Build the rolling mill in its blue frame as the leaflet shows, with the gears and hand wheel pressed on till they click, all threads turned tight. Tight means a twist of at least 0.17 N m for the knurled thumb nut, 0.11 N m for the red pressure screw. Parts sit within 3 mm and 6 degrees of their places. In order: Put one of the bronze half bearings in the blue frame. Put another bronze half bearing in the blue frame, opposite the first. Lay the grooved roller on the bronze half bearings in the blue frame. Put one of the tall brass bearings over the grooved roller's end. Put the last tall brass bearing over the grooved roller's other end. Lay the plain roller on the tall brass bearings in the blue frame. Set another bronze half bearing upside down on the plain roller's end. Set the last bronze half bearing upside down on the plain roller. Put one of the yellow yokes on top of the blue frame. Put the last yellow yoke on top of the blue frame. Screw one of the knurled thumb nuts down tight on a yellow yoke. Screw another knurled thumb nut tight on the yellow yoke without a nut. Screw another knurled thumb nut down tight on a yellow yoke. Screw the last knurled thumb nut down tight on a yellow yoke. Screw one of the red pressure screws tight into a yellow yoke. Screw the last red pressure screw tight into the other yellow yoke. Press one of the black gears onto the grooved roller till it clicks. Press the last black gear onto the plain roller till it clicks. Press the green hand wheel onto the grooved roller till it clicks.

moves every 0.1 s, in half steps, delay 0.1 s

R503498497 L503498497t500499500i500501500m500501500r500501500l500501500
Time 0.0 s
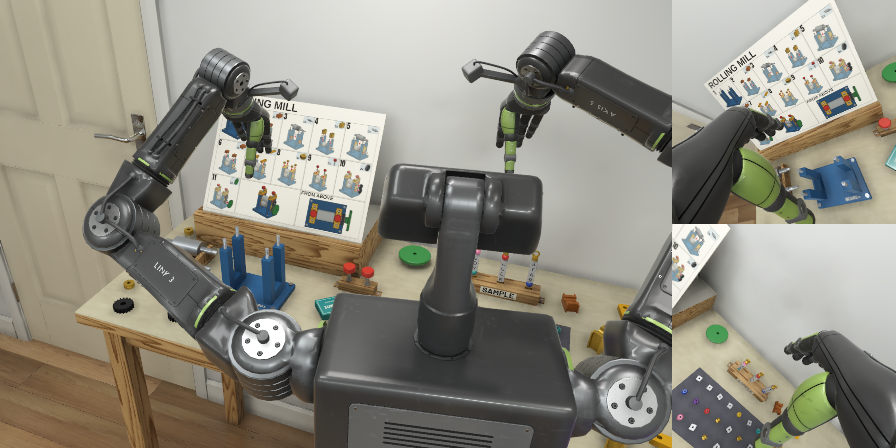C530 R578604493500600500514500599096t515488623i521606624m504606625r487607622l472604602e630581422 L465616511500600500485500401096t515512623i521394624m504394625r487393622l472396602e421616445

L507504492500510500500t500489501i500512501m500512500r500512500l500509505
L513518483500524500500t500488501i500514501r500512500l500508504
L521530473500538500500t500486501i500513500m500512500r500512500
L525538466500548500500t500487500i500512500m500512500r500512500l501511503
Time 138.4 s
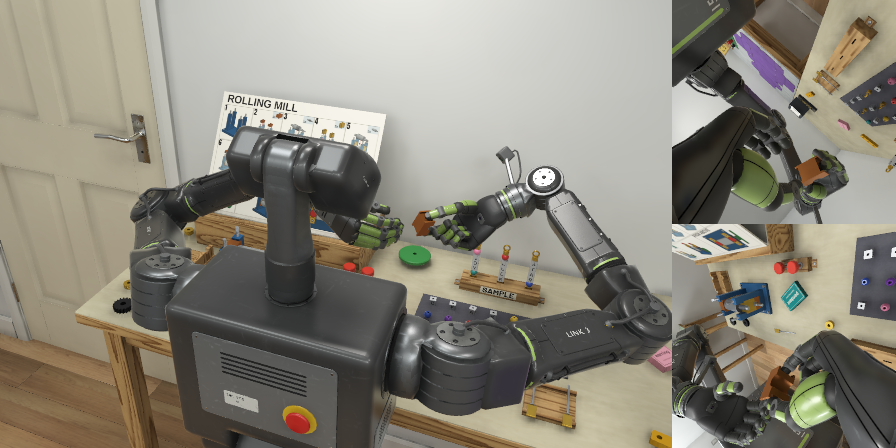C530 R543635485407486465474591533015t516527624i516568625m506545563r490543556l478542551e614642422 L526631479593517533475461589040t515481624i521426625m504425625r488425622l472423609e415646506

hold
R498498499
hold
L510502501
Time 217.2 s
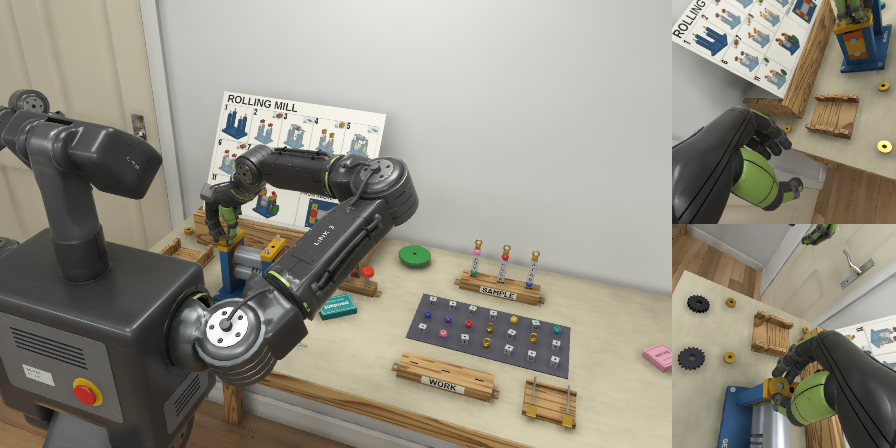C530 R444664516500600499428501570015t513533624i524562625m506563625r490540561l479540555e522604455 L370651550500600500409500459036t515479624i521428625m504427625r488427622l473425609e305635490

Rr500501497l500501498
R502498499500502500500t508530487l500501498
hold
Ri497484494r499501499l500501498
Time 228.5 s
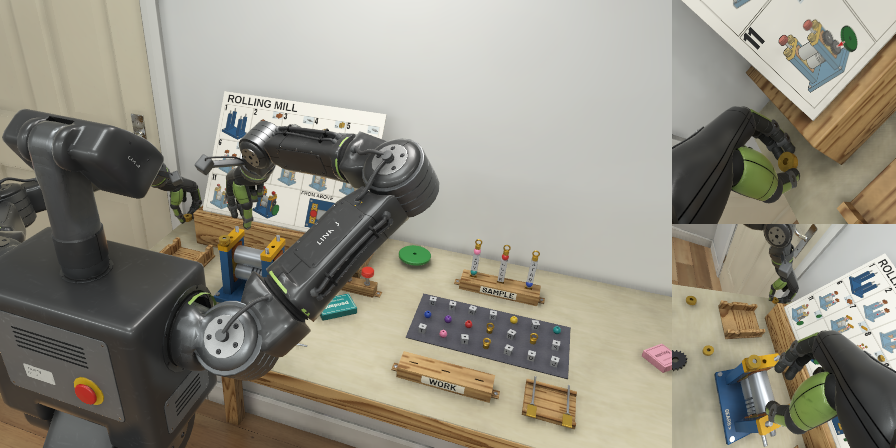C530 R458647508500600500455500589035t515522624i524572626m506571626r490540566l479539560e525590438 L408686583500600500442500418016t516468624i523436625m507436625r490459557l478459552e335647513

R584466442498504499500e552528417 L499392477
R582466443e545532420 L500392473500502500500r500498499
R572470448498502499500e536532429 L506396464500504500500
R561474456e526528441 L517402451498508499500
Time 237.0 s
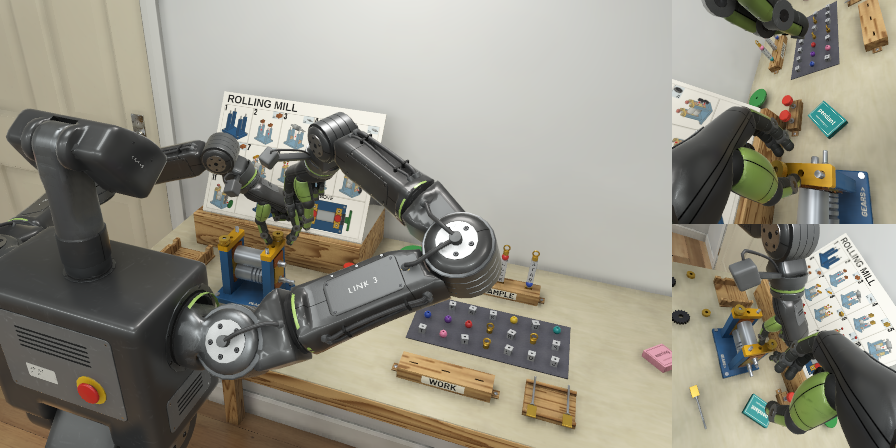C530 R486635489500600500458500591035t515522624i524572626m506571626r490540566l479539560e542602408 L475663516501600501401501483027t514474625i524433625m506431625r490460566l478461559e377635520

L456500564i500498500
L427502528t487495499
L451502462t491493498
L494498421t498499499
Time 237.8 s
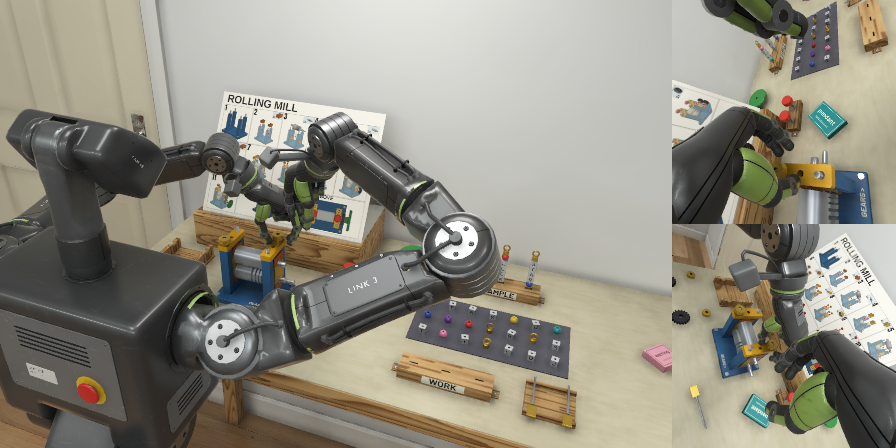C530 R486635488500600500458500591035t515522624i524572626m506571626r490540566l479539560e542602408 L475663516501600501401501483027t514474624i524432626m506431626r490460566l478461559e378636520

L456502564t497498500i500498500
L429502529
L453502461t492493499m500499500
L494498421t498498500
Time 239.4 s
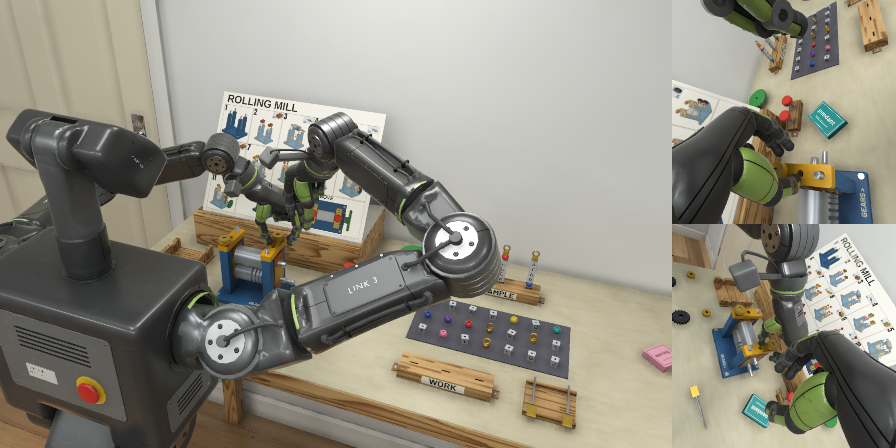C530 R486635488500600500458500591035t515522624i524572626m506571626r490540566l479539560e542602408 L475663516501600501401501483027t515474624i524433625m506431626r490460566l478461559e378636520

L476502545i500498501
L464502502m500500501e467496505
L475502484t486491499e476492503
L491498487t495496499e494500500
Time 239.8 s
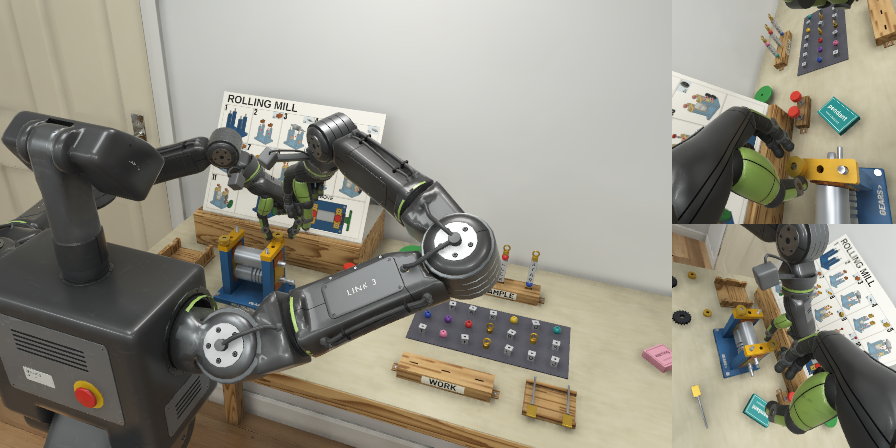C530 R485635489500600500458500591035t515522624i524572626m506571626r490540566l479539560e542602409 L473663522501600500401501484030t518477625i524432626m507432625r490460566l478461559e376636520

Lt499499500e500502500
Lt502500500
Lt502501500
L493498504
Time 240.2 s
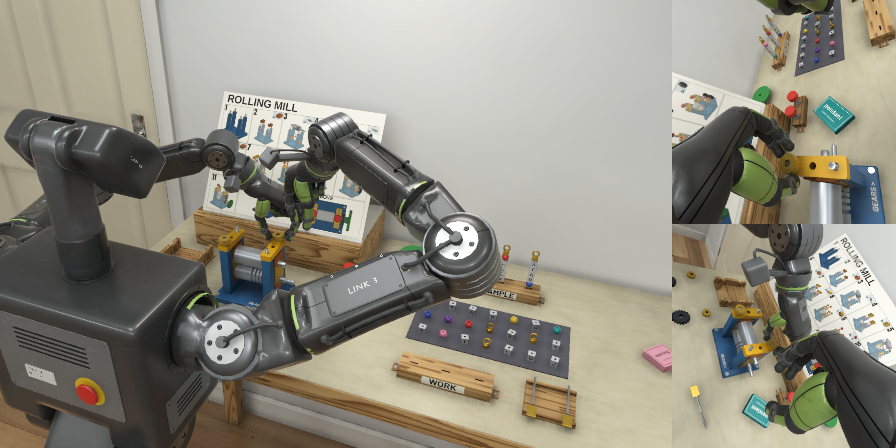C530 R486635489500600500458500591035t515522624i524572626m506571626r490540566l479539560e542602408 L473663521501600501401501484027t514474624i524432626m507432626r490460566l478461559e375636521

L476496518
L463496520
L475496478499500502500
L499498435i499508498
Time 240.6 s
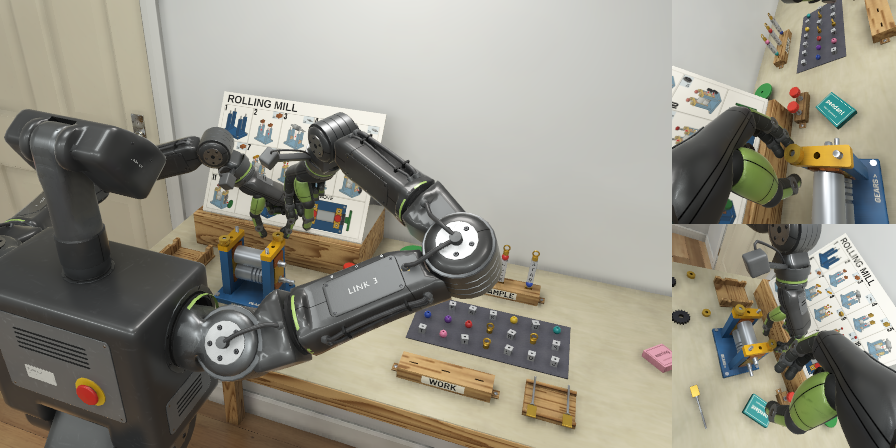C530 R486635489500600500458500591035t515522624i524572626m506571626r490540566l479539560e542602408 L469663523501600500401501484030t515474624i525425627m507432626r490460566l478461559e371637521

L534500441i499513497
L557500475i499510498m501508497
L542496540i500501500m500504498
L504500576i500498501
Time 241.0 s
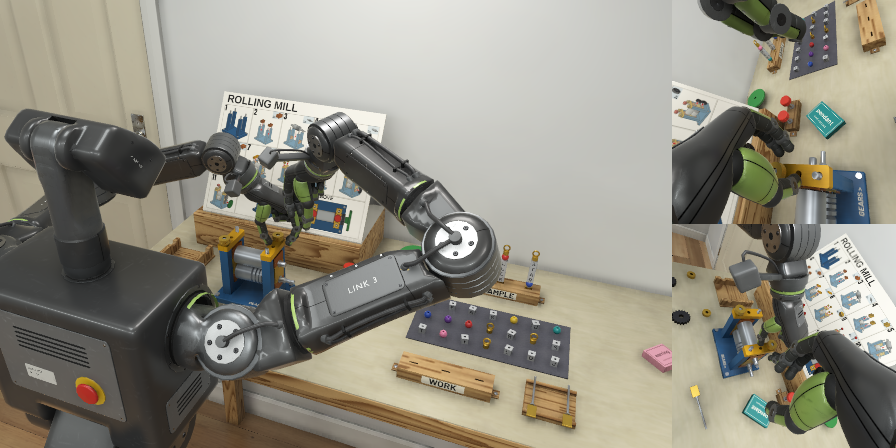C530 R486635489500600500458500591035t515522624i524572626m506571626r490540566l479539560e542602408 L475663516500600500401500484026t515474624i523434624m507432626r490460566l478461559e378636520

L455502560
L426502524t487496500e429504508
L450500464501500498500t489493499
L492498422t498498500
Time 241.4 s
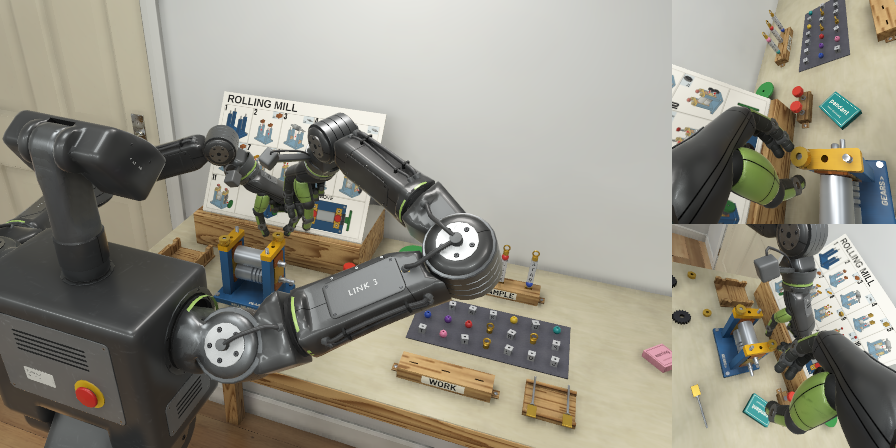C530 R486635489500600500458500591035t515522624i524572626m506571626r490540566l479539560e542602409 L470663525500600500401500483029t517476625i523431626m507433625r490460566l478461559e372637521

L538500430i501510499
L562500466i500513498m501503500
L542496535i500503499m501505499
L502500576m500501500
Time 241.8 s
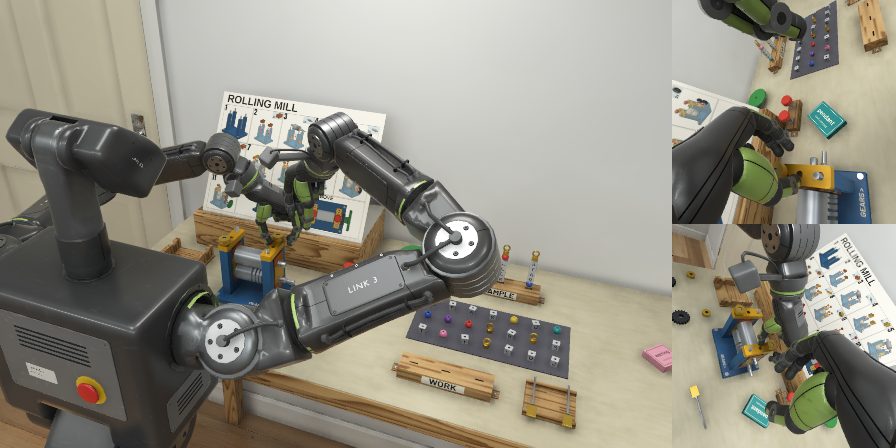C530 R486635489500600500458500591035t515522624i524572626m506571626r490540566l479539560e542602408 L475663516500600501401500483027t514474625i524433625m506431625r490460566l478461559e378636520

L454502562i500498500
L427502526t490497499
L449500468t487493498e453496505
L494498423t497498499
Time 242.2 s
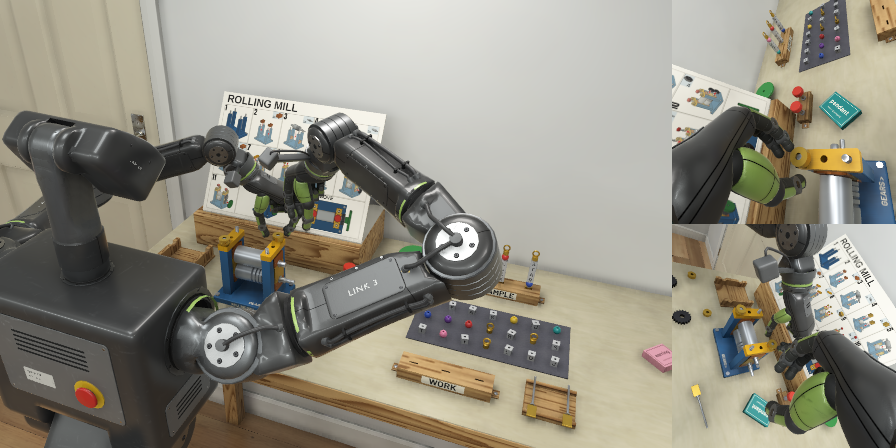C530 R486635489500600500458500591035t515522624i524572626m506571626r490540566l479539560e542602409 L470663525500600500401500483029t518476625i524431625m506432625r490460566l478461559e372637521

L538500430t498500500i500511499
L562500466t501501501i500513499
L542498535i500503500m501505499
L502500578i500499500m500501500
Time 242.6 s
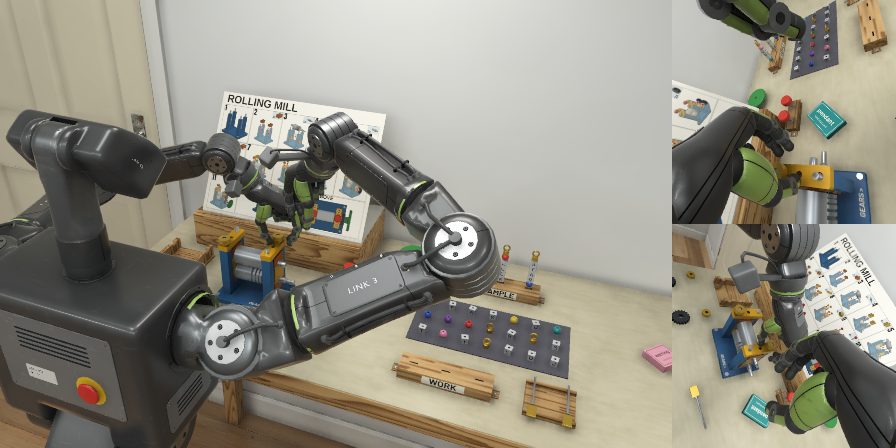C530 R486635489500600500458500591035t515522624i524572626m506571626r490540566l479539560e542602408 L475663516500600500401500483027t514474624i524433625m506431625r490460566l478461559e378635520

L454500562
L425500526t486497499
L450500466t486493498
L494500423t497498499
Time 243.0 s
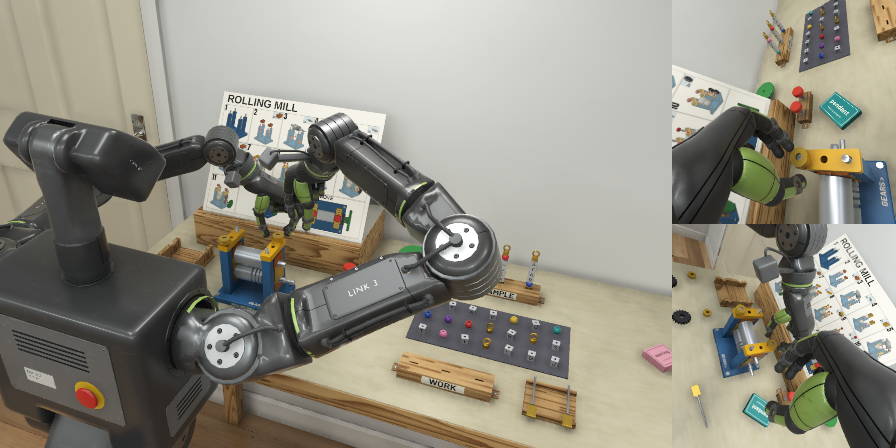C530 R486635489500600500458500591035t515522624i524572626m506571626r490540566l479539560e542602409 L470663525500600500401500483029t517476625i524431625m506433625r490460566l478461559e372637521

L537500432i501511499e540486497
L563498465t502501501i500514499
L543496532i500504500
L502500576i500499500
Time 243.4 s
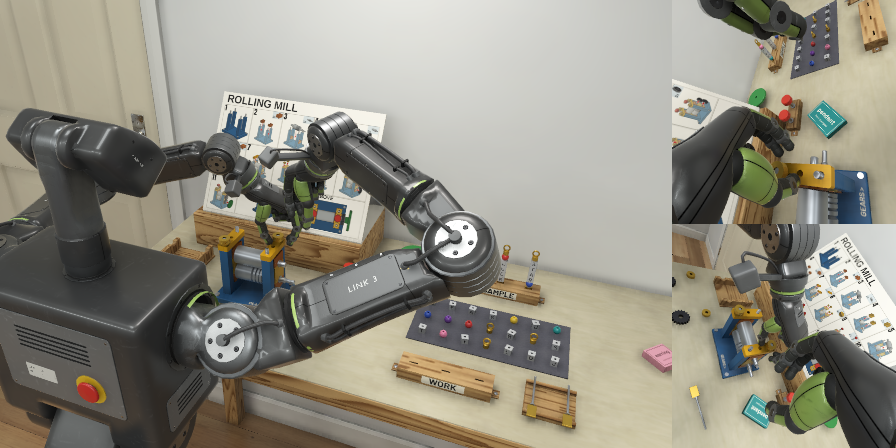C530 R486635489500600500458500591035t515522624i524572626m506571626r490540566l479539560e542602408 L475663516500600500401500483026t514474624i524433625m506431626r490460566l478461559e378635520

L454500562i500498500
L427502526t490498500
L448500472t486496499
L491500424t495498499
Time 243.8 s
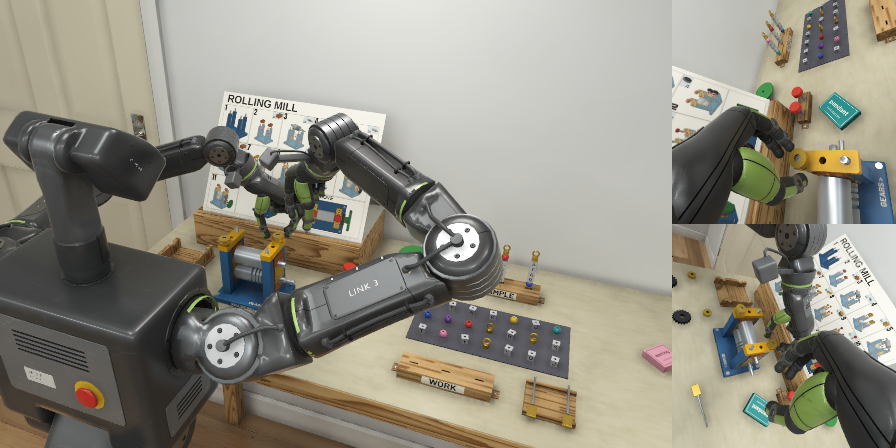C530 R486635489500600500458500591035t515522624i524572626m506571626r490540566l479539560e542602409 L470663524500600500401500483029t519476625i524430626m506432625r490460566l478461559e372637521

L537500434t497499500i500511499
L563498465t499500500i499514498
L543496530i499505499
L503498574i500500499e506498500
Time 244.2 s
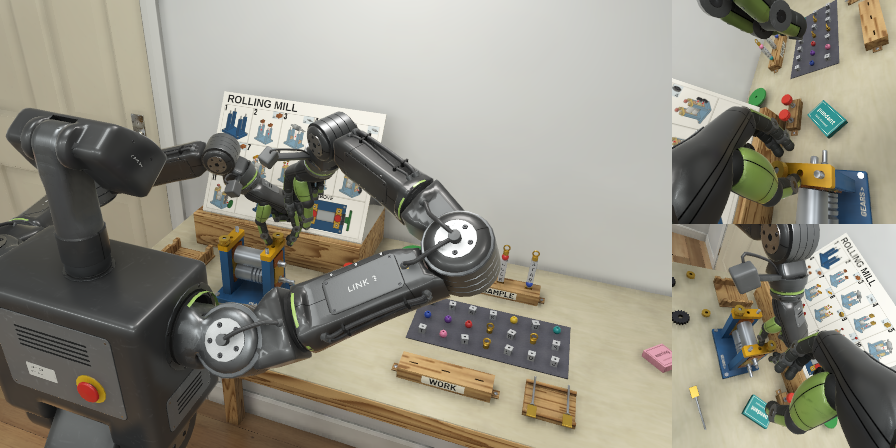C530 R486635489500600500458500591035t515522624i524572626m506571626r490540566l479539560e542602408 L475664516500600500401500483027t514474624i524433626m506431626r490460566l478461559e378636520

L454502562i500498501e457502506
L427502528t490497500i500498501
L447500474t486496500
L491498424i500502499
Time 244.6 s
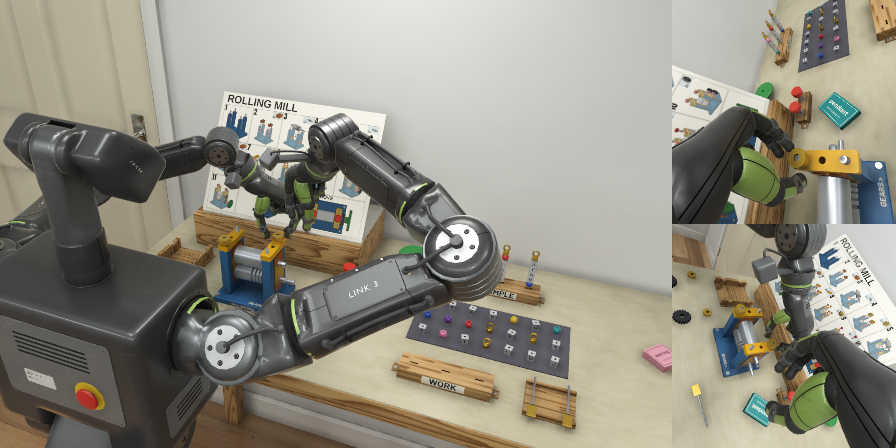C530 R486635489500600500458500591035t515522624i524572626m506571626r490540566l479539560e542602409 L470663524500600500401500483029t518475625i524430626m506432625r490460566l478461559e372637521

L537500432i500511498
L563498465i500514498
L543496530i500505499
L508498571t502497499i501500500
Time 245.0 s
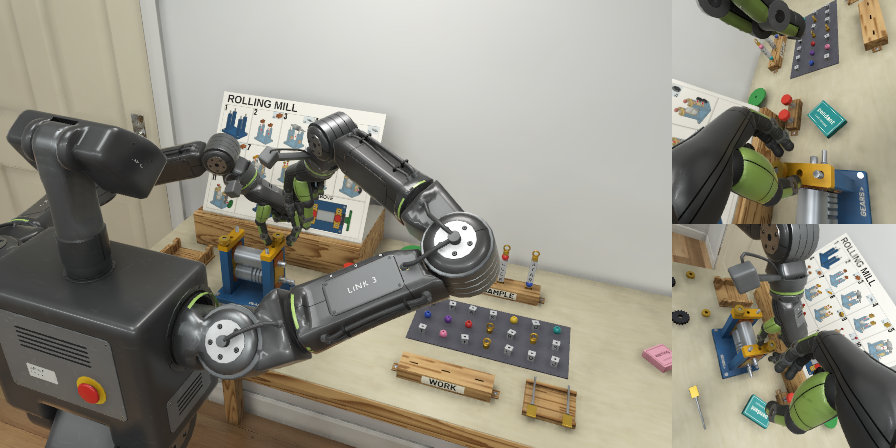C530 R486635489500600500458500591035t515522624i524572626m506571626r490540566l479539560e542602408 L475664516500600500401500483030t514477625i524433625m506431626r490460566l478461559e378636520

L477502543i500498500
L464502502t490495499
L470502489t484497500
Lt488496499
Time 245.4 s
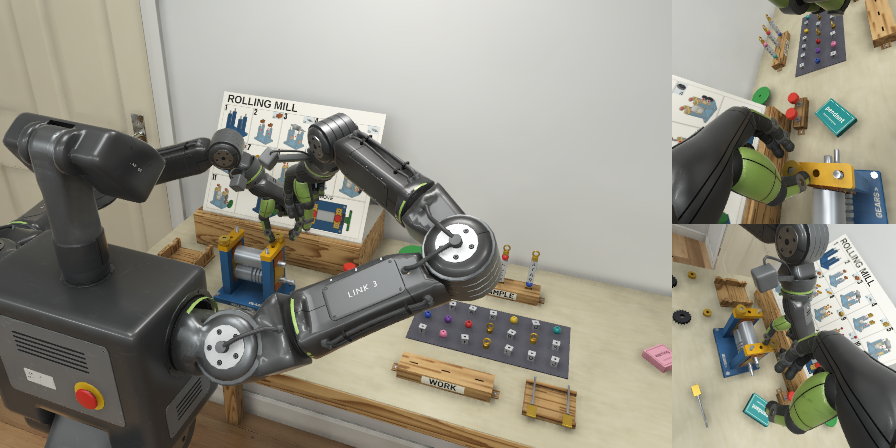C530 R486635488500600500458500591035t515522624i524572626m506571626r490540566l479539560e542602409 L474663521500600500401500483029t521476625i524433625m506432625r490460566l478461559e376637520

Lt497499500
Lt501501500
hold
Lt502501500
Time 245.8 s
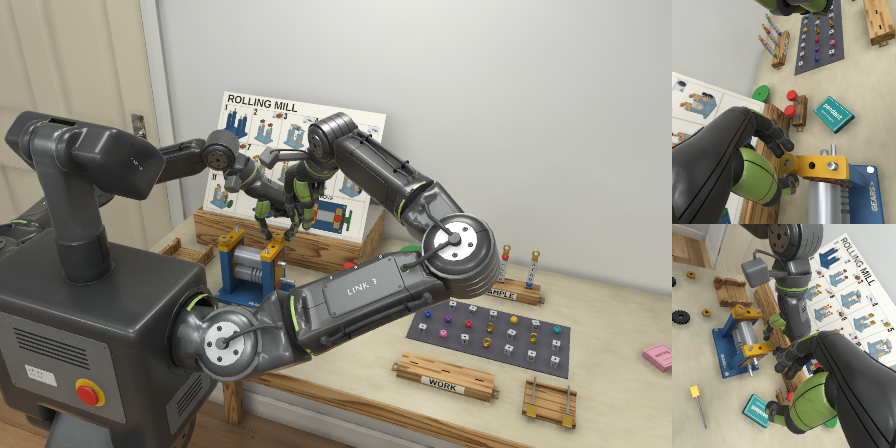C530 R486635489500600500458500591035t515522624i524572626m506571626r490540566l479539560e542602408 L473664520500600500401500483026t513473624i524432625m506432625r490460566l478461559e375637521

Lt501495500i500504500m500505500
L494498498t501495500
L492498498i500504500m500505500
Lt500501500i500504500m500501500
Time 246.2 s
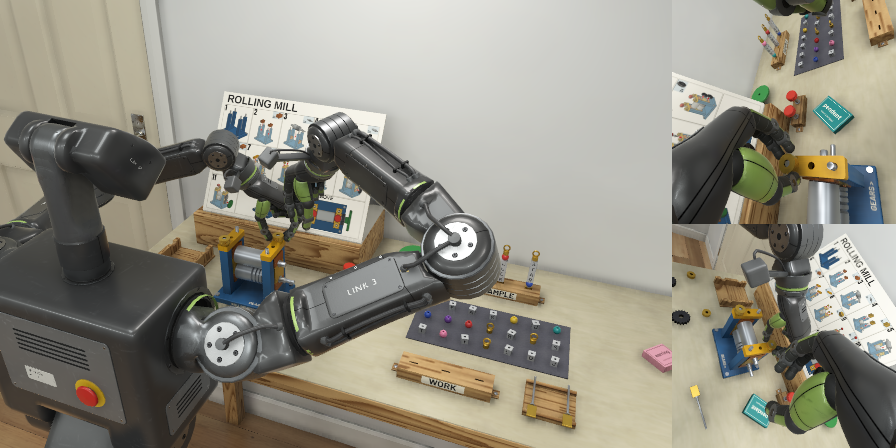C530 R486635489500600500458500591035t515522624i524572626m506571626r490540566l479539560e542602408 L472664520500600500401500484020t515471624i524435625m506436626r490460566l478461559e375637521

Lt500499500i499500500m500502499
Lt501488497i499505499m500508497r500500499l501500499
L496498499500506500500t503476491i498510496m500513494r500500497l501500497
L496498499500518500500t503470487i498515494m499517492e500498500
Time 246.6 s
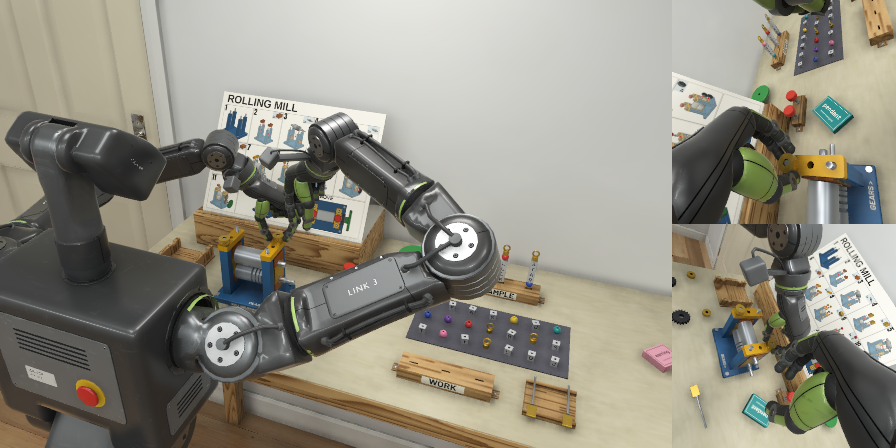C530 R486635489500600500458500591035t515522624i524572626m506571626r490540566l479539560e542602408 L472664520500600500401500484018t515469624i523436625m506436626r490460566l479461559e375637521

L498498499500526500500r500500497l500500497
L498498499500528500500t501479492i498511496m499514494r500500497l500500498
L498498499501522498500t500481493i498510497m500512495l500500498
Lt499481493r500500497l501499498
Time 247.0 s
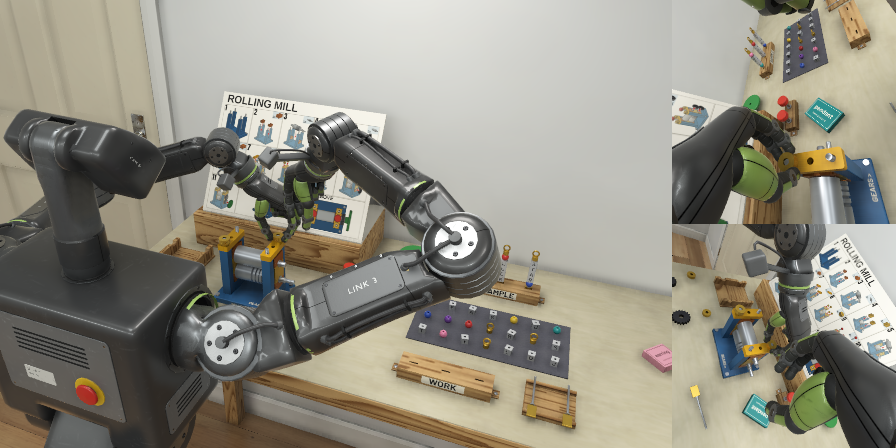C530 R486635489500600500458500591035t515522624i524572626m506571626r490540566l479539560e542602408 L472664520500600500400500500015t517467624i523437625m505437625r490460562l479460556e375637520

Lt498477491i499512496m500512495l500499498
Lt498474489i499514495m500514494r500499497l500499498
Lt498472488i498515495m500515493l500500498
Ll500499498
Lr499499499
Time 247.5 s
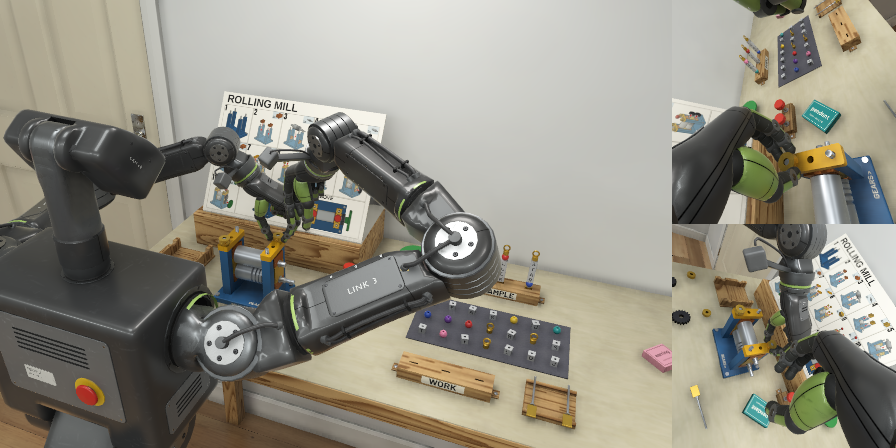C530 R486635489500600500458500591035t515522624i524572626m506571626r490540566l479539560e542602408 L472664520501600500400501504014t518467624i524438625m505438625r491459557l479459552e375638520

L499498498r499499499
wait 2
L496498499500510500500t497471487r500499499
L494498498500520500500
L494498498500524500500
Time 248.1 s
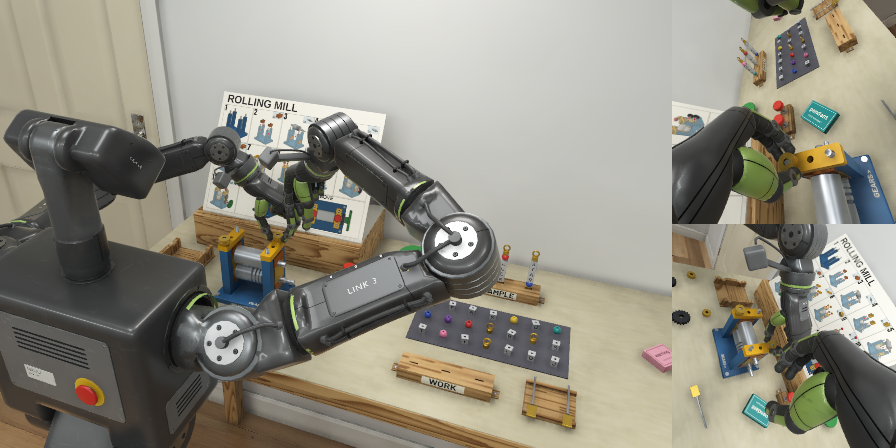C530 R486635489500600500458500591035t515522624i524572626m506571626r490540566l479539560e542602408 L472664520501600500400501509014t518467624i523437625m505438625r490458556l478458551e376638520

L496498499500522500500t496472488
L496498499500522500500
L496498499500522500500
hold
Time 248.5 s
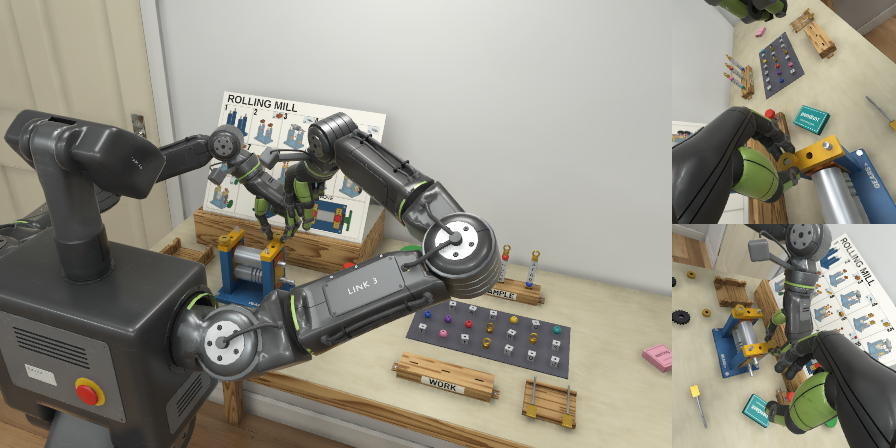C530 R486635489500600500458500591035t515522624i524572626m506571626r490540566l479539560e542602408 L472664521501600500403501524014t518467624i523437625m505438625r490457556l478458551e377639520

L496498499500506500500t494472487
hold
hold
L496498499500510500500
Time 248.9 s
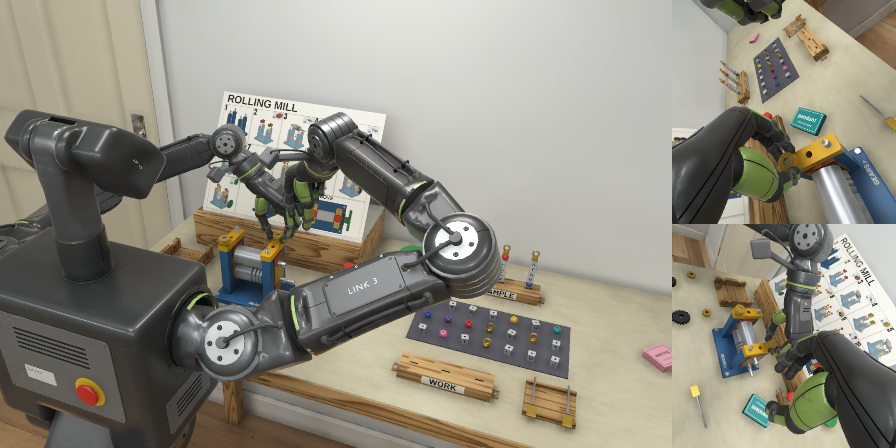C530 R486635489500600500458500591035t515522624i524572626m506571626r490540566l479539560e542602408 L472664521501600500404501528014t518467624i523437625m505438625r490457556l478458551e378640520

L496498499500518500500t493473487
L496498499500520500500
L496498499500518500500t492473488
L496498499502512501500
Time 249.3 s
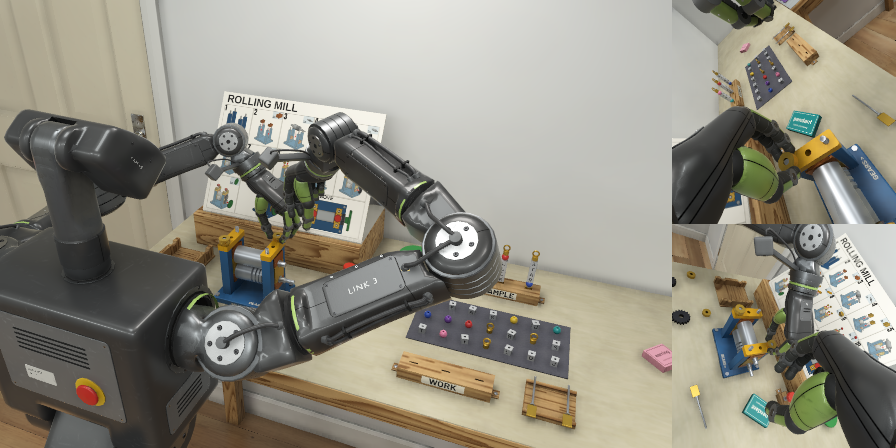C530 R486635489500600500458500591035t515522624i524572626m506571626r490540566l479539560e542602408 L472664521501600500408501538014t518467623i523437625m505438625r490457556l478458551e380640520

hold
hold
L497498497500514500500
L495498496500522500500t501475490i498517494
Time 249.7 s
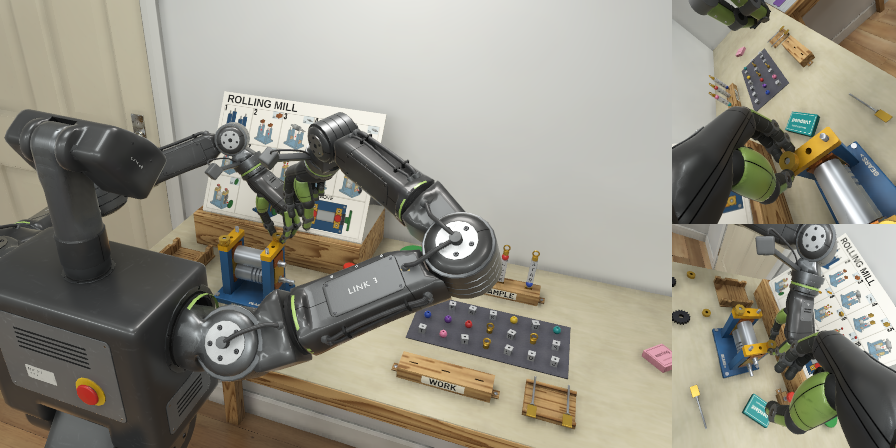C530 R486635489500600500458500591035t515522624i524572626m506571626r490540566l479539560e542602408 L472664521501600501409500542013t508465622i524436625m505439625r490457556l478458551e381640520

L493498496499518502500t508479492i498518493
Lt516482493i498514495
Lt515488496i497515495m500512495
L487498496
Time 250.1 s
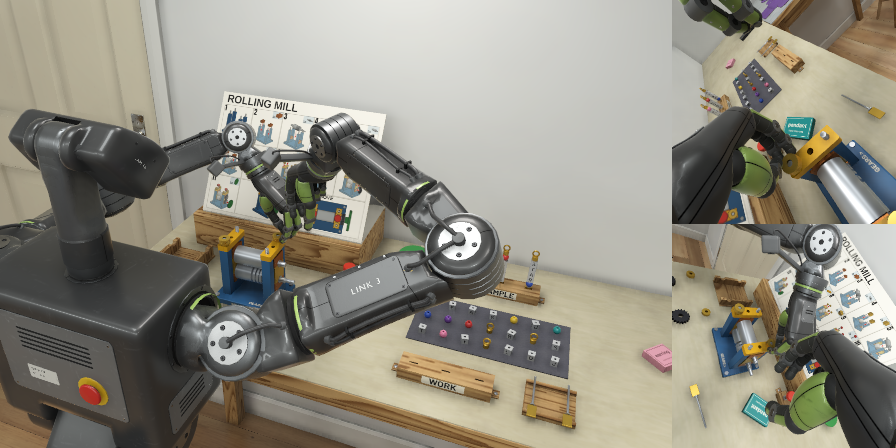C530 R487635489499600500458500591035t515522624i524572626m506571626r490540566l479539560e542602408 L473664521500600501414500551000t504448616i524439624m506443623r490457556l478458551e384640519

L487500496500498500500t513491497
L489500497499492502500t511500501i498509497m499507496r500501502l500501501
L489500495498486501500t508517506i499498499m500495499r500502506l500501503
L489500495498482501500t506529508i500490500m500488500l501503506
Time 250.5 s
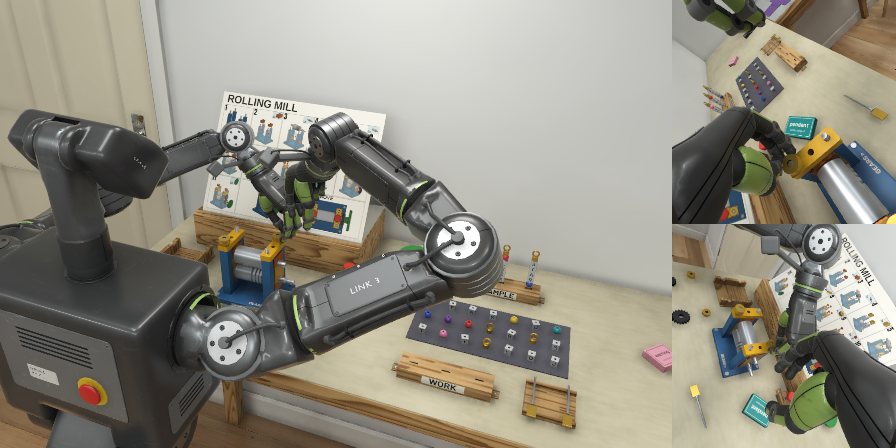C530 R486635489500600500458500591035t515522624i524572626m506571626r490540566l479539560e542602408 L473663521501600501412500548000t505447616i524439625m506442625r490458557l478459552e383640519

L489498495500482500500t507532509i500489501m500488501l501502507
L489500495499482502500t512536509r500500502e489492503
L492504498499482502500t516531505i500497500r500500502
L499492502500486500500t511514502m500499500r500500502
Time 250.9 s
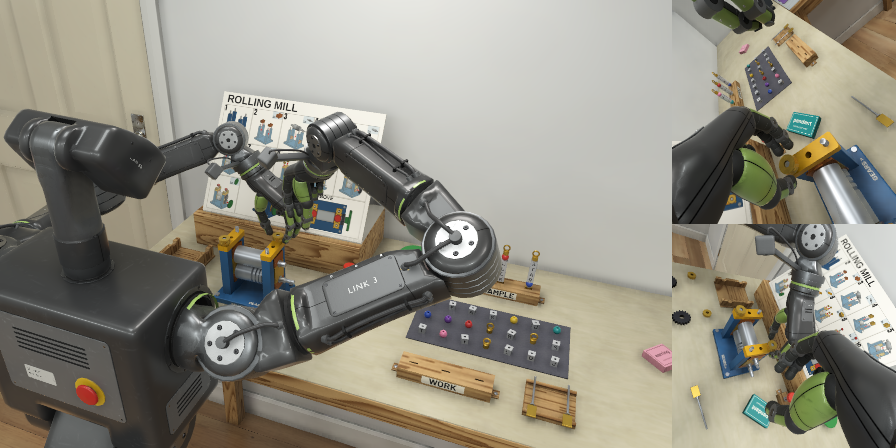C530 R485635489500600500458500591035t515522624i524572626m506571626r490540566l479539560e542602409 L472663520500600500407500536035t513479624i523429626m506429625r490459563l479461559e380639520

R502500501 L502476501t501498500r500500502
L502464499t497491500r500500502
L499460498
L497458497t498495500r500500501
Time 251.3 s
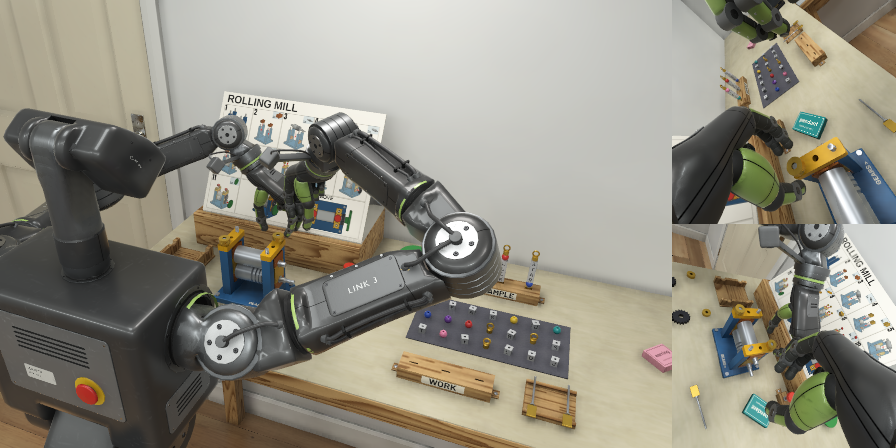C530 R486635489499600500458500591035t515522624i524572626m506571626r490540566l479539560e542602408 L472658520500600500405500532037t516481625i523428625m506429625r490459565l479461559e380637520

L496460499
L496474499
hold
L498498499
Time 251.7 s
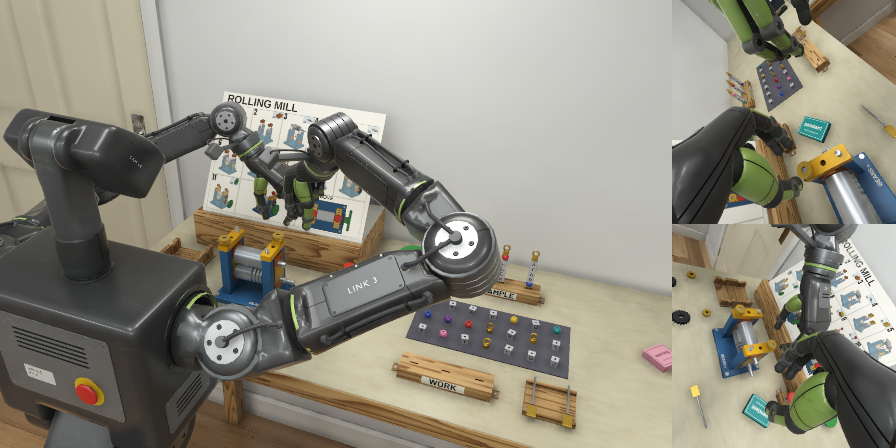C530 R486635489500600500458500591035t515522624i524572626m506571626r490540566l479539560e542602408 L472652520500600500405500532034t515478625i523428625m506429625r490460566l479461559e382633520

hold
R494498500 L494496500500498500500
R474498509500502500500 L476484503500486500500
R448498520500506500500 L453470509500472500500
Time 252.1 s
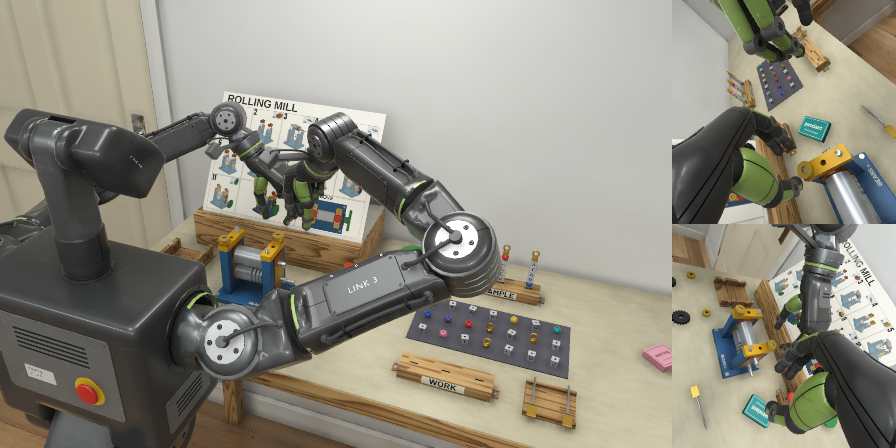C530 R485635489499600500458500591035t515522624i524572626m506571626r490540566l479539560e542602408 L472652520500600500405500530034t515478625i523428625m506429625r490460566l479461559e382633520

R426496530501508498500e466452550 L431458515501458498500
R412496534501510498500e453442559 L418450517501448498500e416468502
R403496540500510500500e442440568 L411444519500442500500e413460497
R400498541500512500500e434442574 L409442519498440501500e417458490
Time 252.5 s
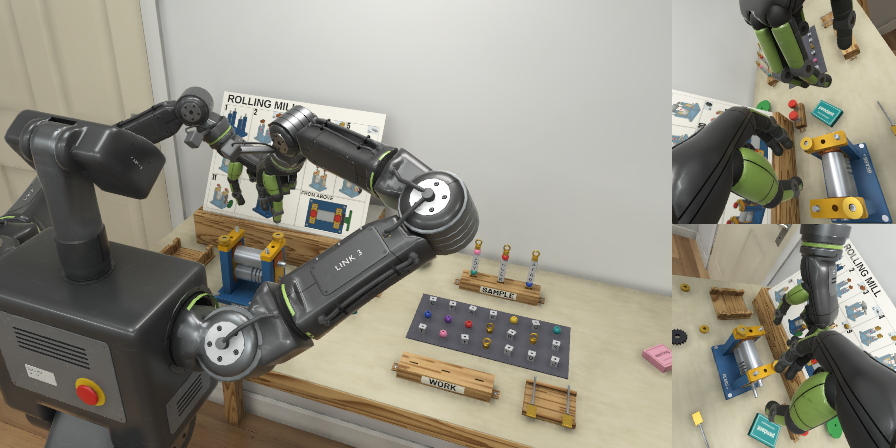C530 R470635496500600499464501593035t515522624i524572626m506571626r490540566l479539560e535592419 L457643524501600501400501498034t515478625i523428625m506429625r490460566l479461559e367629521

R400498541502512501500e424446573 L408440521498440501500
R400500541502512501500e417452569 L408440521500438500500
R400502541502512501500e411460567 L411442519500440500500
R403512540502510501500e410470565 L413444518499442502500
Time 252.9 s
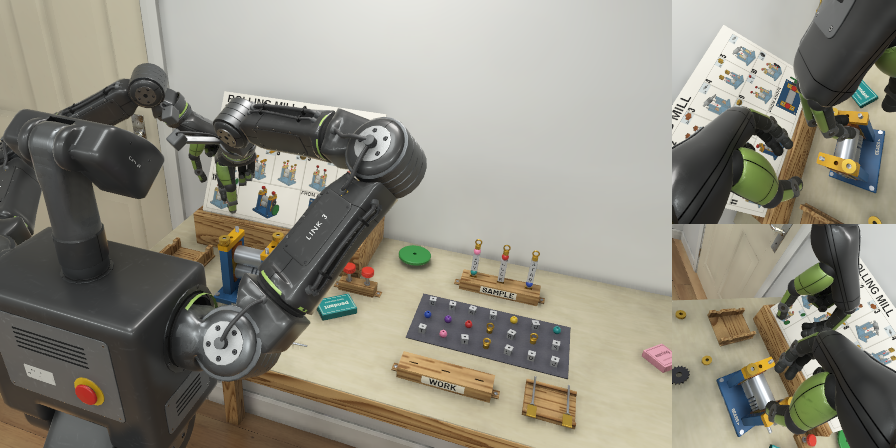C530 R448636505501600499473501596035t515522624i524572626m506571626r490540566l479539560e519580434 L438631528501600500411501454034t515478625i523428625m506429625r490460566l479461559e350620517

R417540534502508501500e420484559 L425450515499448502500
R436568527499508502500e430496554 L436458512499456502500
R454586520499506502500 L449464510499464502500
R466596515502504501500 L458468508500470500500
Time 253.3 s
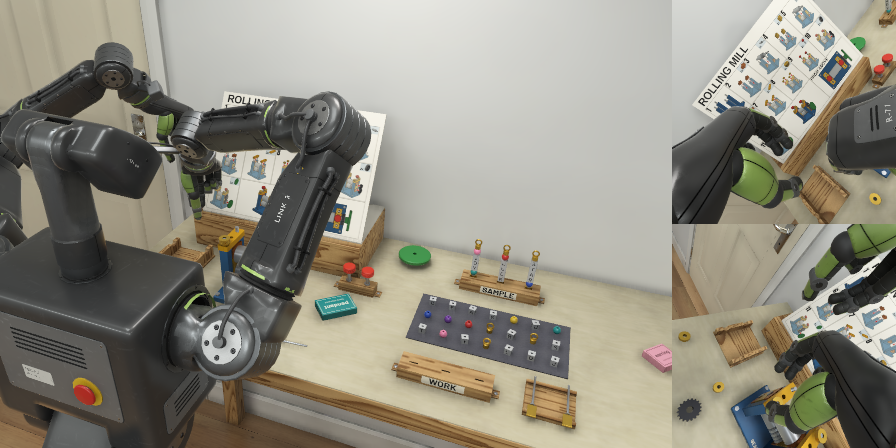C530 R431646512500600499479501598035t515522624i524572626m506571626r490540566l479539560e501576447 L421621532500600500433500425034t515478625i523428625m506429625r490460566l479461559e340613513

R470602510502504501500 L476482503500482500500
R470600510e463544562
R470596510500504500500e479566569 L501498498
R474588509e485572564
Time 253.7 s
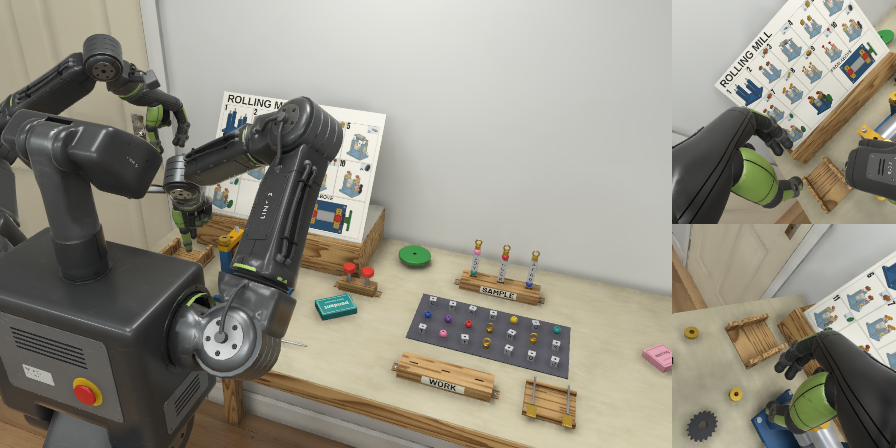C530 R424668515501600499481501598035t515522624i524572626m506571626r490540566l479539560e491582458 L417618533501600500442500418034t515478625i523428625m506429625r490460566l479461559e338611511

R484572506502502501500e489562549
R491560502502502501500e501560540
R496550499e503552530
R501542498
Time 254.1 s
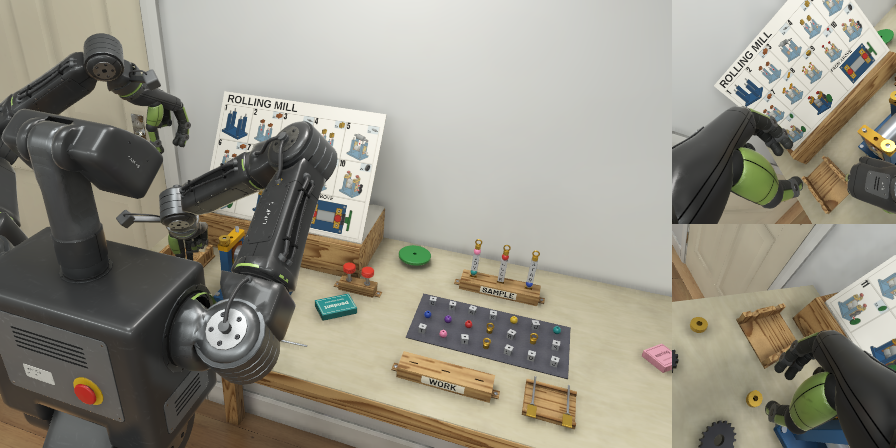C530 R421683516500600499483501599035t515522624i524572626m506571626r490540566l479539560e489596470 L417618533500600500442500418034t515478625i523428625m506429625r490460566l479461559e338611511

R501524496 L501498496
R501506496
hold
hold
hold
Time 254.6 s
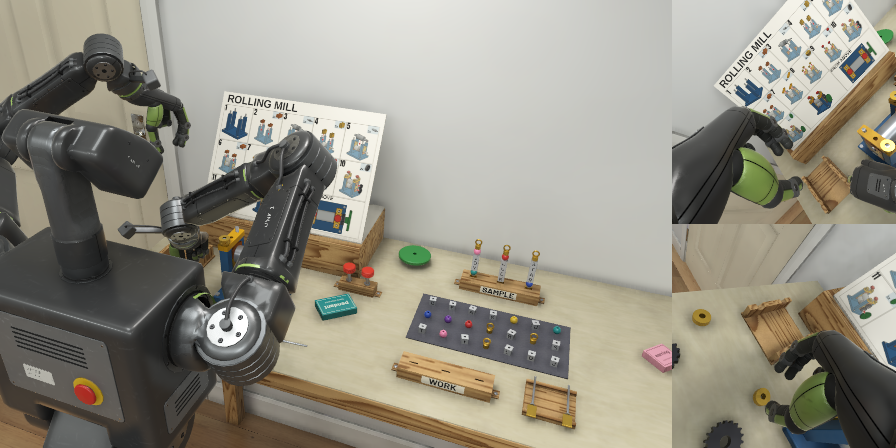C530 R421688516500600500483501599035t515522624i524572626m506571626r490540566l479539560e489601472 L417618533500600500442500419034t515478625i523428625m506429625r490460566l479461559e338611511

hold
R505498497 L505498497
hold
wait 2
R502516494e510524509
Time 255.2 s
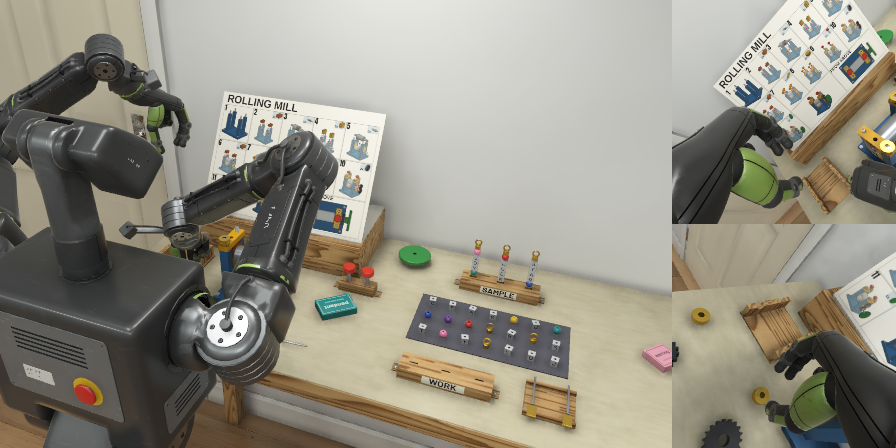C530 R421688516500600500483501599035t515522624i524572626m506571626r490540566l479539560e489601472 L417618533500600500442500419034t515478625i523428625m506429625r490460566l479461559e338611511

R502536492e516548517
R504544493502500501500e511552518 L503498497
R503540497e508548515
R501530496e511544512
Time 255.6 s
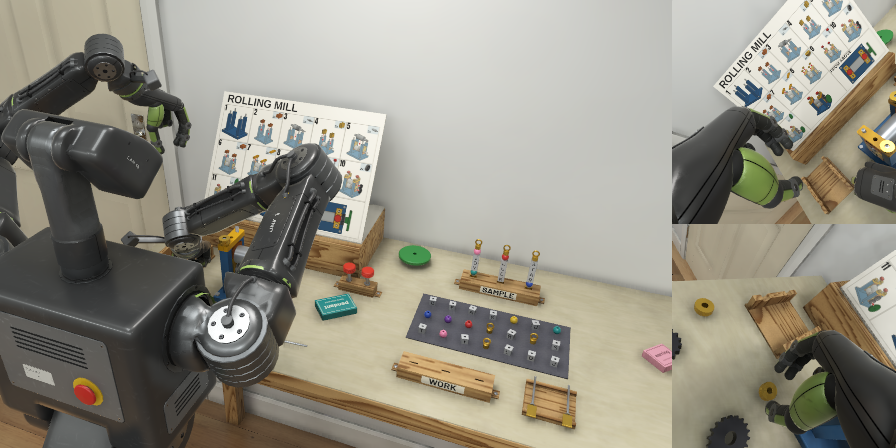C530 R422694516500600500483500599035t515522624i524572626m506571626r490540566l479539560e492608475 L417618533500600500442500419034t515478625i523428625m506429625r490460566l479461559e338611511

R501520496e508536509
R501514498
R501512498
hold
